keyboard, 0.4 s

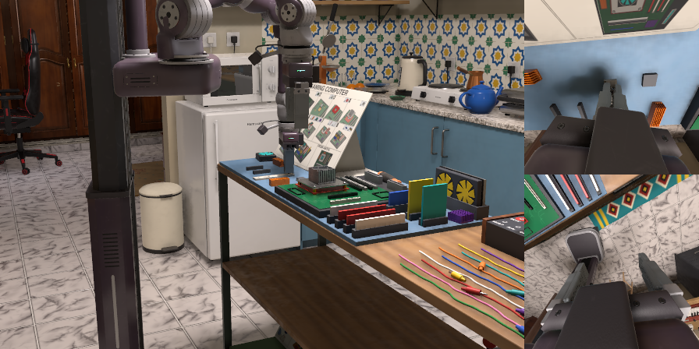R 72 216 1390, 0 100 0, 13 0 -99, 94. L 79 475 2032, 0 100 0, 13 0 -99, 8. Base. Camera 512, 0 24 97, 100 1 0

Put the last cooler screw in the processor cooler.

L> d2 r30 s14 q9 x8
